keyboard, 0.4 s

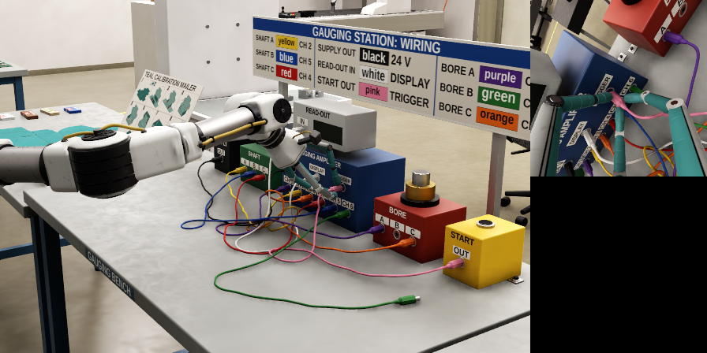R 144 500 1596, 62 67 40, -56 74 -36, 18, tips 0 -17 198, 12 10 199, -11 9 200. Base. Camera 1447, 0 28 96, 100 1 0

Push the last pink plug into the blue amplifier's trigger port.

> x3 thumb 0 2 -1 index -3 -1 -1 middle 5 -3 -1
